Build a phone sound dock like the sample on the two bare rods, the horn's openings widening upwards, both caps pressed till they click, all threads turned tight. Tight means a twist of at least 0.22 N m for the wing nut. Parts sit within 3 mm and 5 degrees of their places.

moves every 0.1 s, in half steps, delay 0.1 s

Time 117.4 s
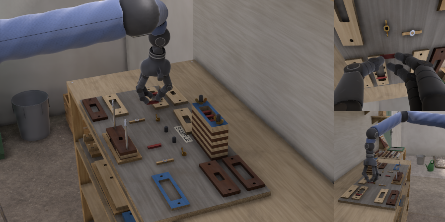C528 R480733729484597519403488480014t500476676i515523679m485503675e475615611

R503500602511502506500
R502506590510502504500
R499518556508502503500
R498528522
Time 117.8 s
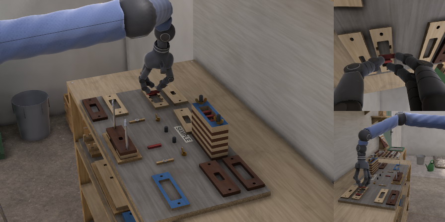C528 R481734750479594526403484480014t500476676i515523679m485503675e473621624

R499524503e502516504
hold
hold
hold
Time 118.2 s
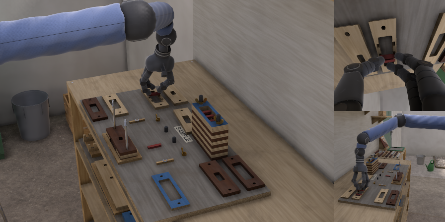C528 R481738751479594527403484480014t500476676i515523679m485503675e473622624

hold
hold
hold
R496504502
R499510503
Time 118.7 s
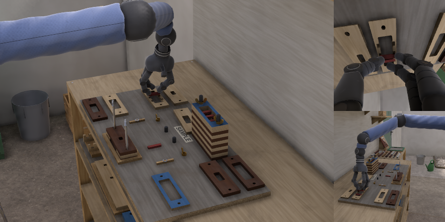C528 R481739751479594527403484480014t500476676i515523679m485503675e473623625

R502508504
R503502503501500497500
R498500501503500490500
R495502498506500483500
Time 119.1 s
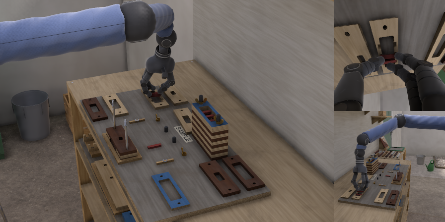C528 R482740751482594528403487480014t500476676i515523679m485503675e473623624

R493500499
R495498498502500495500
R497498499499500498500
R499498498495500498500
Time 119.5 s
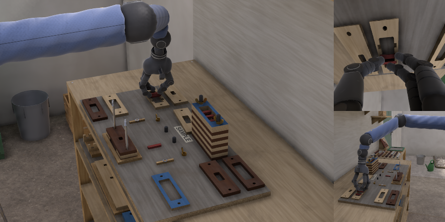C528 R481741751487595530402493480014t500476676i515523679m485503675e473623622

R498498501490500497500
R495500504485500495500
R493502505483500494500
R496500506484500493500
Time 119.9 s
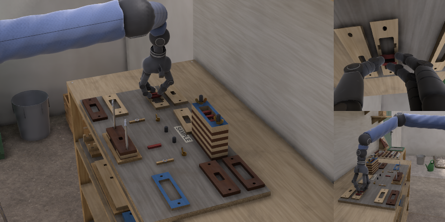C528 R481741751490597521402494480014t500476676i515523679m485503675e471620630

R496502506479500491500
R495502509475500491500
R492502512474500489500
R493502509477500490500
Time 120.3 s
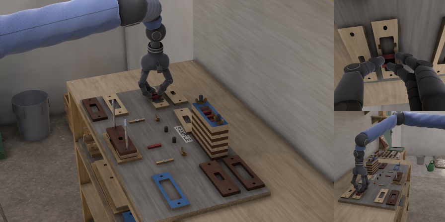C528 R481742752496600506402497481014t500476676i515523679m485503675e464616645

R495500504484500493500
hold
hold
hold
